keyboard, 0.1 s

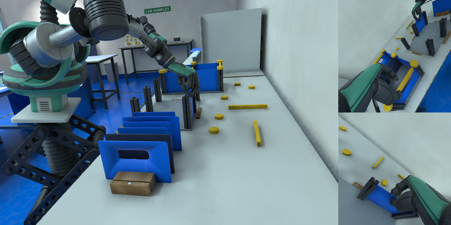R 54 266 897, 7 100 -2, 97 -7 -23, 0, tips 15 39 125, 24 53 126, 6 54 125, -10 43 56, -22 42 51. L -74 176 1431, 0 100 -1, -81 0 59, 26, tips 15 -26 124, 23 -67 126, 6 -67 125, -10 -40 66, -21 -39 59. Base. Camera 1184, -4 35 93, 100 10 0

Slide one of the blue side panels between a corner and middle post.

R> thumb 0 -1 0 middle 0 1 0
